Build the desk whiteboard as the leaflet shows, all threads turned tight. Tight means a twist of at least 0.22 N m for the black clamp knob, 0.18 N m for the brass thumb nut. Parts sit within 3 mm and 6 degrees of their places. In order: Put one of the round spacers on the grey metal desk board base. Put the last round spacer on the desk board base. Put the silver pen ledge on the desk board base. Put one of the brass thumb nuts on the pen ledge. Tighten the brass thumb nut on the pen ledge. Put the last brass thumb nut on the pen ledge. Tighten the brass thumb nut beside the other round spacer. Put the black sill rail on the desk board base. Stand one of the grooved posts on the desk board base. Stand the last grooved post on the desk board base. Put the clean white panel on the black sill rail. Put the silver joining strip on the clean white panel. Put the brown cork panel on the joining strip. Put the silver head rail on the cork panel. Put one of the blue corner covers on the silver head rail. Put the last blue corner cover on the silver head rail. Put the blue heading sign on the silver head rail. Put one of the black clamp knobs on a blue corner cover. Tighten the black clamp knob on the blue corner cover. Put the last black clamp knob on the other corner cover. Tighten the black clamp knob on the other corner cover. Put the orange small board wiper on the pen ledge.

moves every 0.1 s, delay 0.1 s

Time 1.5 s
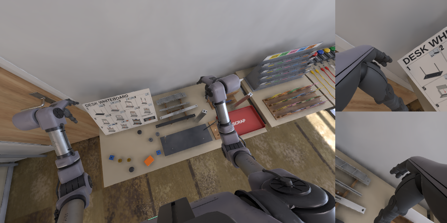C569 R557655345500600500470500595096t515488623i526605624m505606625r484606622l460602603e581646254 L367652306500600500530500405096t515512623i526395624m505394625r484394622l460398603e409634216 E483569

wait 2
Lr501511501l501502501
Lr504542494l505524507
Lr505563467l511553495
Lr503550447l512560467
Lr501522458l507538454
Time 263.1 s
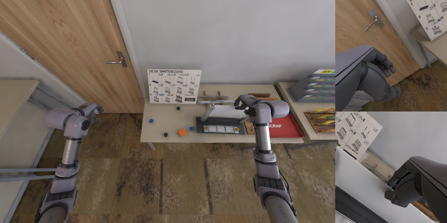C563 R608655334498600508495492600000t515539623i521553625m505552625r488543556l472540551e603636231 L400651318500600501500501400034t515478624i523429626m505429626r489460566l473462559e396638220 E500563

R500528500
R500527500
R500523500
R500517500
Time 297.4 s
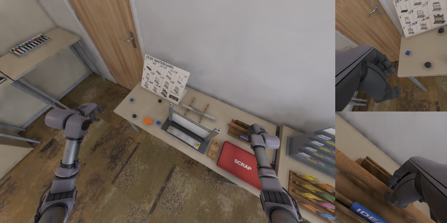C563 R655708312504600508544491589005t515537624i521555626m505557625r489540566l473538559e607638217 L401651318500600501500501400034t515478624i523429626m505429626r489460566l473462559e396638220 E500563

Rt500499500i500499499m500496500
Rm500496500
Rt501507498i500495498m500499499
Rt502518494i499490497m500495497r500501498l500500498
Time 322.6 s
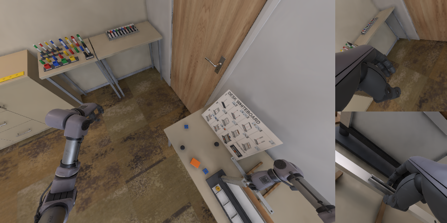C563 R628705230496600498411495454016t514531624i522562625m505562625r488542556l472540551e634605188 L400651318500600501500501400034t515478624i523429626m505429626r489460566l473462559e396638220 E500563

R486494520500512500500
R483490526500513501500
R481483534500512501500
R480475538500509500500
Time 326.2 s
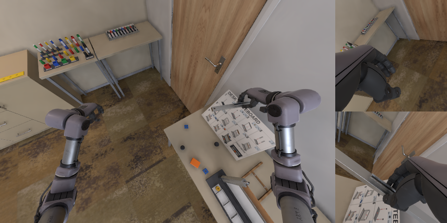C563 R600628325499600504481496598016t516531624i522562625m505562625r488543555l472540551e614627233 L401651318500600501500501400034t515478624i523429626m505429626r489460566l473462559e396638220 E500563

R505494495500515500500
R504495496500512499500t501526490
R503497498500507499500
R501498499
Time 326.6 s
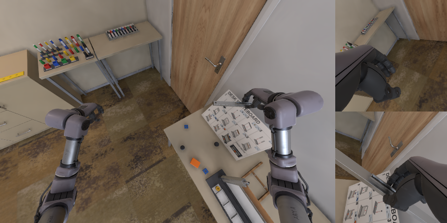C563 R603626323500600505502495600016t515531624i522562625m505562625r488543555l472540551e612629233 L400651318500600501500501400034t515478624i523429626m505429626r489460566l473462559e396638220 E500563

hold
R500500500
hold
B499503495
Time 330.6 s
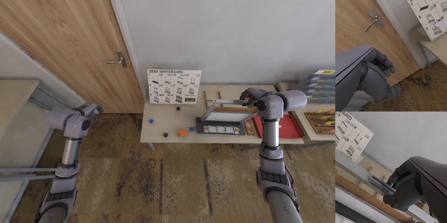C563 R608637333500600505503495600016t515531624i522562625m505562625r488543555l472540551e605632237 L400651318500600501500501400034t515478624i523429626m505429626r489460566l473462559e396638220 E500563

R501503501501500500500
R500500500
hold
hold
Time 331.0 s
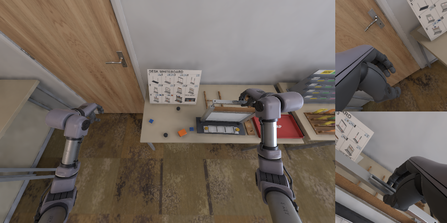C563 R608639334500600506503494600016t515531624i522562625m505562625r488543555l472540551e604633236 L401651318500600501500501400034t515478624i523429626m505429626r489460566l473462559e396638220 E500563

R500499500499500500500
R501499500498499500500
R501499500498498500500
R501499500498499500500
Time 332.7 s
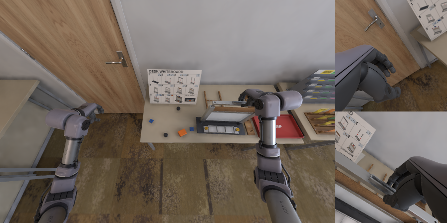C563 R608640333500600502502498600016t515531624i522562625m505562625r488543555l472540551e603633238 L401651318500600501500501400034t515478624i523429626m505429626r489460566l473462559e396638220 E500563

R500500500
R500501500
R500503500
R500505500
R500506500
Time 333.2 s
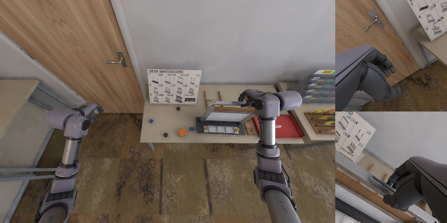C563 R608641333500600502502498600016t515531624i522562625m505562625r488543555l472540551e603633238 L401651318500600501500501400034t515478624i523429626m505429626r489460566l473462559e396638220 E500563

R500504500
hold
hold
hold
R500503500
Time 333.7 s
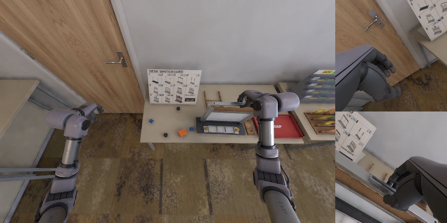C563 R608643333500600502502498600016t515531624i522562625m505562625r488543555l472540551e603634237 L401651318500600501500501400034t515478624i523429626m505429626r489460566l473462559e396638220 E500563

R501506500
R501506500
R500505501
R500503501
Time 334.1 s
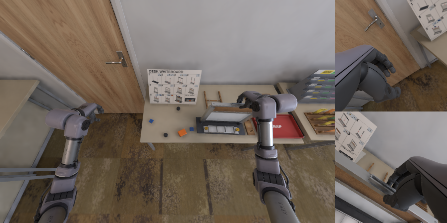C563 R608645334500600502502498600016t515531624i522562625m505562625r488543555l472540551e602635236 L401651318500600501500501400034t515478624i523429626m505429626r489460566l473462559e396638220 E500563

hold
hold
hold
hold
hold
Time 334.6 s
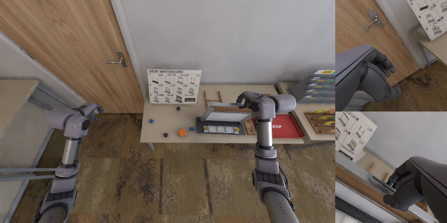C563 R608646334500600502502498600016t515531624i522562625m505562625r488543555l472540551e602635236 L401651318500600501500501400034t515478624i523429626m505429626r489460566l473462559e396638220 E500563

hold
hold
hold
hold
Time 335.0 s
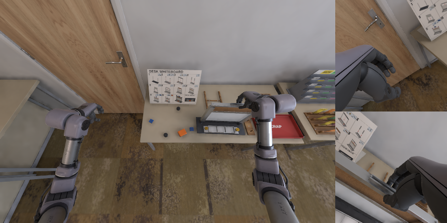C563 R608646334500600502502498600016t515531624i522562625m505562625r488543555l472540551e602635236 L401651318500600501500501400034t515478624i523429626m505429626r489460566l473462559e396638220 E500563

hold
hold
hold
hold
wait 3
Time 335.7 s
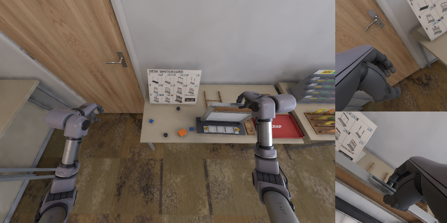C563 R608646334500600502502498600016t515531624i522562625m505562625r488543555l472540551e602635236 L401651318500600501500501400034t515478624i523429626m505429626r489460566l473462559e396638220 E500563

R499501500499499500500
R499504500
R500506501500500500500
R500507500
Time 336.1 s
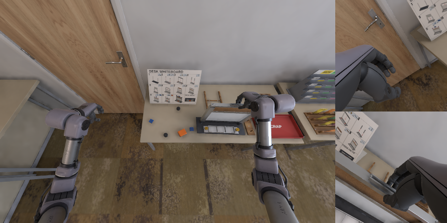C563 R608647334499600501502499600016t515531624i522562625m505562625r488543555l472540551e601635236 L400651318500600501500501400034t515478624i523429626m505429626r489460566l473462559e396638220 E500563

R500506500
R500504500
R500502500
hold
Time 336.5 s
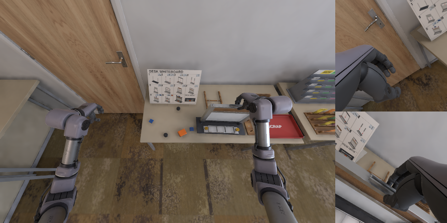C563 R608649334500600502502498600016t515531624i522562625m505562625r488543555l472540551e601636236 L401651318500600501500501400034t515478624i523429626m505429626r489460566l473462559e396638220 E500563

hold
R500501500t502514496i500493498m500493498
Rt501500500i500499500m500499500
Rt500499500i500501500m500501500
hold
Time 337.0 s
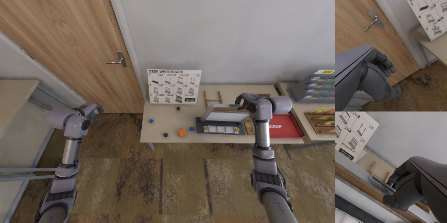C563 R608649334500600502502498600018t515530624i522562625m505562626r488543555l472540551e601636236 L401651318500600501500501400034t515478624i523429626m505429626r489460566l473462559e396638220 E500563

Rt500501500i500501500m500501500
Rt500500499i500501500m500501500
Rt500496500i501505500m500506500r500500501
Rt500493500i501508500m500509500r500498505l500499504
Rt500494500i501506500m500506499r500499505
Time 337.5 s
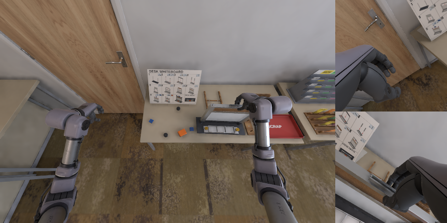C563 R608649334500600502502498600026t515526624i522567625m505567626r488543556l472540551e601636236 L401651318500600501500501400034t515478624i523429626m505429626r489460566l473462559e396638220 E500563

Rt500498500i500502500r500499505l500499505
Rr500499505l500499504
Rr500499505l500499504
R500496500r500499504
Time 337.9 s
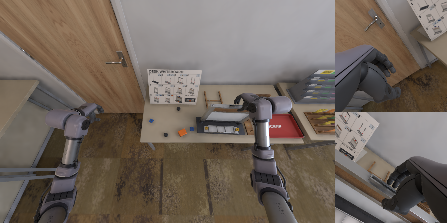C563 R608649334500600502502498600033t515523624i523571625m505571625r489541563l473538557e601636236 L401651318500600501500501400034t515478624i523429626m505429626r489460566l473462559e396638220 E500563

R500490500l500499501
R499483497
R496479492
R494482489
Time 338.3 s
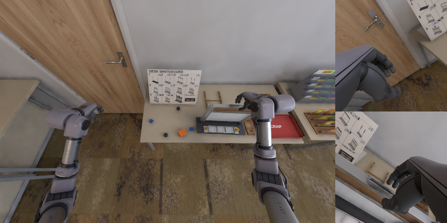C563 R608645333500600502502498600033t515523624i523570625m505571625r489540566l473538559e602635236 L401651318500600501500501400034t515478624i523429626m505429626r489460566l473462559e396638220 E500563

R494490488499499500500
R492493484
R488491476499499500500
R487490474
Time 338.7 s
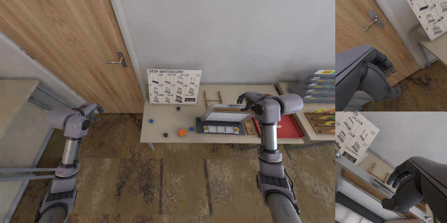C563 R605639327500600501501499600033t515523624i523570625m505571625r489540566l473537559e606634233 L401651318500600501500501400034t515478624i523429626m505429626r489460566l473462559e396638220 E500563

R490492479
R494496488499499500500
hold
R500499500
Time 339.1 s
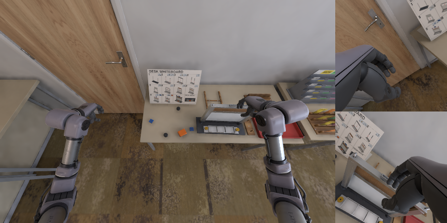C563 R601636318500600500500500600033t515523624i523570625m505571625r489540566l473537559e611633226 L401651318500600501500501400034t515478624i523429626m505429626r489460566l473462559e396638220 E500563

hold
hold
B500500497
B501500487
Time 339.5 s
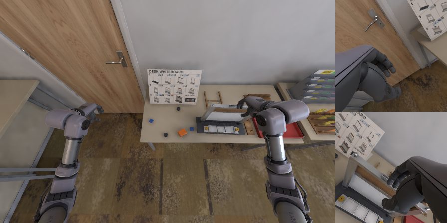C563 R601636318500600500499500600033t515523624i523570625m505571625r489540566l473537559e611632226 L401651318500600501500501400034t515478624i523429626m505429626r489460566l473462559e396638220 E500563

R500500500 B501501474
B501502461
B502503448
B502503438
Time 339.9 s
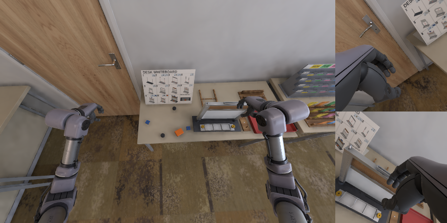C563 R601636318500600500499500600033t515523624i523570625m505571625r489540566l473537559e611632226 L401651318500600501500501400034t515478624i523429626m505429626r489460566l473462559e396638220 E500563

B502503433
B503504429
B503504428
B503504428
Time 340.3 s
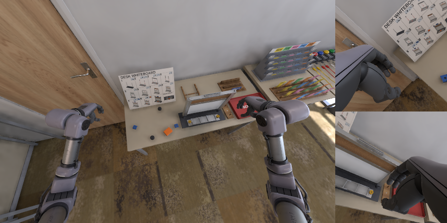C563 R601636318500600500499500600033t515523624i523570625m505571625r489540566l473537559e611632226 L401651318500600500500500400034t515478624i523429626m505429626r489460566l473462559e396638220 E500563

R500500500500500500500 B502503432
B502503437
B502503448
B502502458
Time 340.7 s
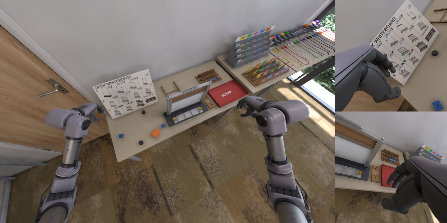C563 R601636318500600500499500600033t515523624i523570625m505571625r489540566l473537559e611632226 L401651318500600500500500400034t515478624i523429626m505429626r489460566l473462559e396638220 E500563

B501501471
B500501484
hold
hold
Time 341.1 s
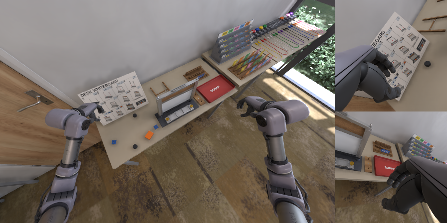C563 R601636318500600500499500600033t515523624i523570625m505571625r489540566l473537559e611632226 L401651318500600500500500400034t515478624i523429626m505429626r489460566l473462559e396638220 E500563

hold
hold
hold
hold
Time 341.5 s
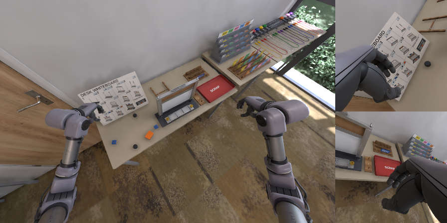C563 R601636318500600500499500600033t515523624i523570625m505571625r489540566l473537559e611632226 L401651318500600501500501400034t515478624i523429626m505429626r489460566l473462559e396638220 E500563

L499506497t500503500i500497499m500496499
L499514493t500506500i501494499m500493499
L498527488500499500500i501494500m500494500
L497536484500498500500
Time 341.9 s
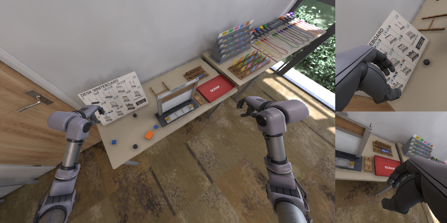C563 R601636318500600500499500600033t515523624i523570625m505571625r489540566l473537559e611632226 L400655316500600501501501400042t515481624i523425625m505424625r489460566l473462559e396639217 E500563

L497543480
L497544480500499500500
L497545480500498500500
L498545480
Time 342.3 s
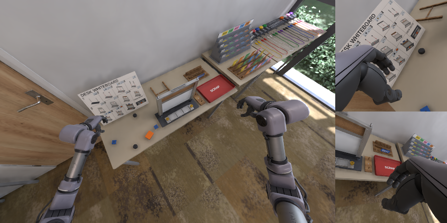C563 R601636318500600500499500600033t515523624i523570625m505571625r489540566l473537559e611632226 L399674307500600500503500400046t515483624i523423625m505423625r489460566l473462559e397641204 E500563

L498544480500499500500
L498544481500499500500
L498544482500499500500
L499540483500499500500
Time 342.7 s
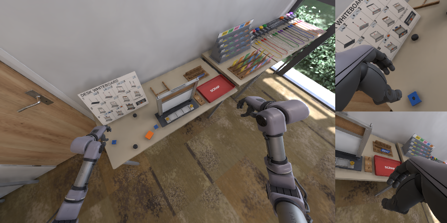C563 R601636318500600500499500600033t515523624i523570625m505571625r489540566l473537559e611632226 L398694299500600500505500400046t515483624i523423625m505423625r489460566l473462559e403644194 E500563

L499530487
L499519492
L500508497
hold
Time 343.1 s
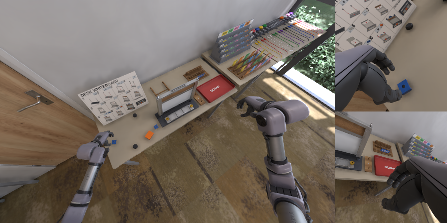C563 R601636318500600500499500600033t515523624i523570625m505571625r489540566l473537559e611632226 L398706293500600500505500400046t515483624i523423625m505423625r489460566l473462559e407646189 E500563

hold
hold
L500507500500499500500
L500516500
L501522501500499500500
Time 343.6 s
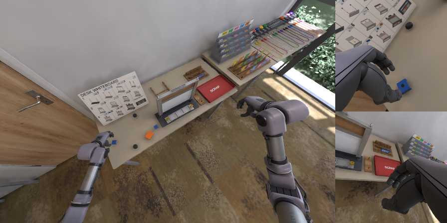C563 R600636318500600500499500600033t515523624i523570625m505571625r489540566l473537559e611632226 L397707293500600500506500400046t515483624i523423625m505423625r489460566l473462559e408646189 E500563

L500524501
L500519500
L500514499
L500507500
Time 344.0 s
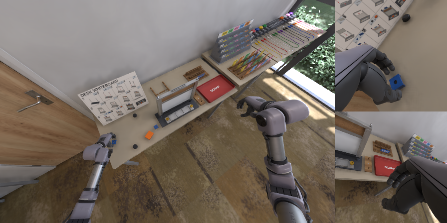C563 R601636318500600500499500600033t515523624i523570625m505571625r489540566l473537559e611632226 L398717294500600500507500400046t515483624i523423625m505423625r489460566l473462559e413649192 E500563

hold
hold
Lt500497500i500502500m500502500
Lt500494500i500505500m500505500
Lm500505500
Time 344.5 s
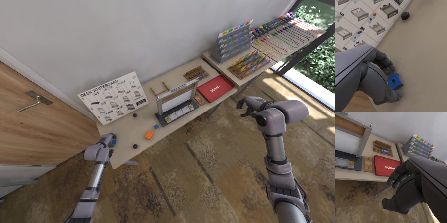C563 R601636318500600500499500600033t515523624i523570625m505571625r489540566l473537559e611632226 L398718294500600500507500400045t515483624i523423625m505423625r489460566l473462559e414649193 E500563

Lt500496500i500505500m500505500
Lt500496500i500505500m500505500
Li500505500m500505500
Lt500497500i500505500m500505500
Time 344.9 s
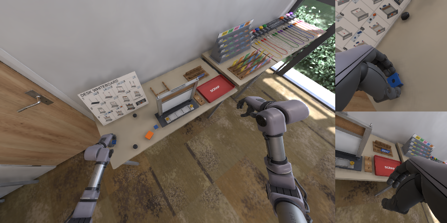C563 R601636318500600500499500600033t515523624i523570625m505571625r489540566l473537559e611632226 L398718294500600500507500400033t515477624i523430625m505430625r489460566l473462559e414649192 E500563

Lt500496500i500505500m500505500
Lt500501500i500505500m500506500
Lt501494499i500502499m500503499
Lt502482496i500506498m500506497r500500498l500500498
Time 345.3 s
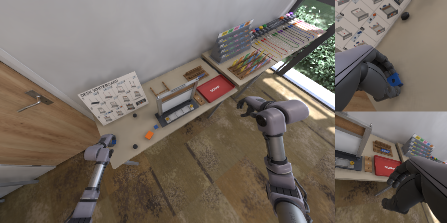C563 R601636318500600500499500600033t515523624i523570625m505571625r489540566l473537559e611632226 L398718294500600500507500400027t515477625i522435626m505435626r489460566l473462559e414649192 E500563

Lt503471491i499510497m500510495r500500497
Lt502472490i499513496m500512494l500500497
L500497500t502472490i499516495m500515494r500500497
L500492500r500500497l500500498
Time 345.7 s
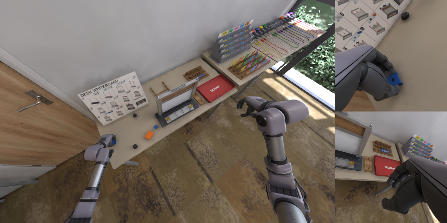C563 R601636318500600500499500600033t515523624i523570625m505571625r489540566l473537559e611632226 L398718294500600500507500400024t515473624i522434625m505434625r489460563l473462557e414649192 E500563

L499486500l500500498
L500482500r500500497l500500498
L500483500
L500488500r500499497l500499498
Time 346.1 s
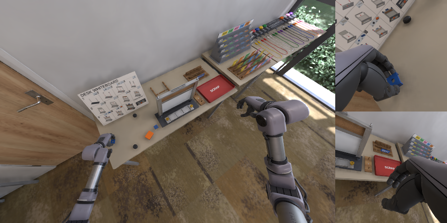C563 R601636318500600500499500600033t515523624i523570625m505571625r489540566l473537559e611632226 L398713294500600500507500400024t514473624i522434625m505434625r489460560l473462555e411648191 E500563

L500494500
hold
Lt504472490r500499499l500499498
hold
